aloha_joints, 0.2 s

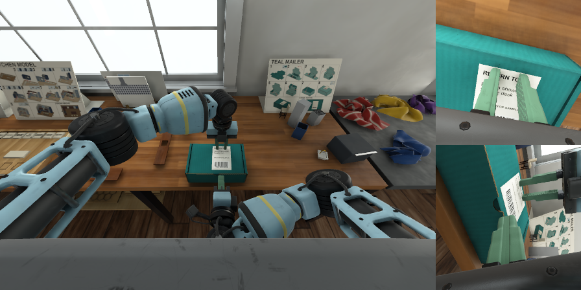R joints 77 12 -111 120 -24 -114 12, 399 -12 889, 96 0 -27, 27 0 96, 0. L joints 102 2 -91 63 82 -84 60, 553 -15 888, 0 0 -100, 0 -100 0, 22. Torso joints 450. Base. Head 0 50. Camera 164 0 1361, 64 0 -77, 0 -100 0
[1.776, 0.043, -1.592, 1.091, 1.439, -1.470, 1.055, 0.20, 1.336, 0.209, -1.941, 2.093, -0.422, -1.992, 0.215, 0.00, 0.450, 0.000, 0.000, 0.000, 0.000, 0.873]

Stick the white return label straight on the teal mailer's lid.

[1.772, 0.042, -1.593, 1.086, 1.440, -1.467, 1.051, 0.20, 1.257, 0.233, -1.909, 2.032, -0.503, -1.918, 0.190, 0.00, 0.451, 0.000, 0.000, 0.000, 0.000, 0.872]
